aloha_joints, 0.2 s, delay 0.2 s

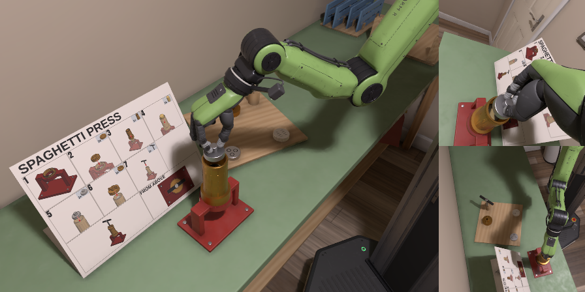R joints 20 3 103 -86 4, 572 -174 264, 0 0 -100, 100 -7 0, 9, tips 14 31 125, 24 56 126, 6 55 125, -10 43 56. Torso joints 899. Base. Camera 756 366 796, -25 -68 -68, -94 35 -1
[0.341, 0.044, 1.799, -1.495, 0.074, 0.10, 0.014, 0.031, 0.125, 0.024, 0.056, 0.126, 0.006, 0.055, 0.125, -0.010, 0.043, 0.056, 0.899, 0.000, 0.000, 0.000]

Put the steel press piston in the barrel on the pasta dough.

[0.312, 0.041, 1.748, -1.416, 0.068, 0.00, 0.016, 0.044, 0.121, 0.022, 0.047, 0.122, 0.006, 0.051, 0.124, -0.010, 0.043, 0.056, 0.899, 0.000, 0.000, 0.000]
